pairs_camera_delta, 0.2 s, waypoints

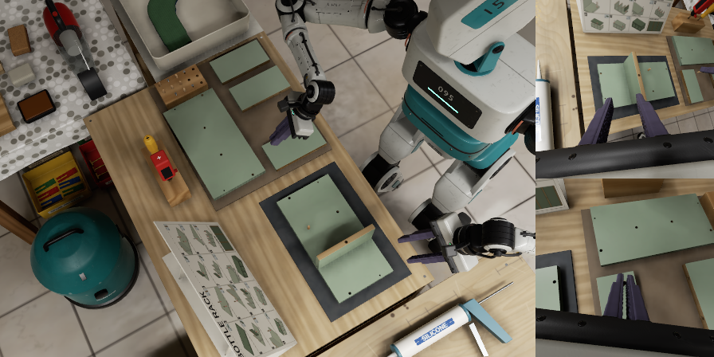R 22 -116 1712, -45 43 78, -17 -90 39, 6. L 347 173 1414, -52 21 83, -42 -91 -3, 44. Base. Camera 1628, -5 -39 -92

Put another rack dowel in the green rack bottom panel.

R: position x=+47 y=+41 z=-16 rotation rx=-0.2 ry=-1.8 rz=-4.1 grip=-6 | L: position x=+0 y=+0 z=+0 rotation rx=+0.0 ry=+0.0 rz=+0.0
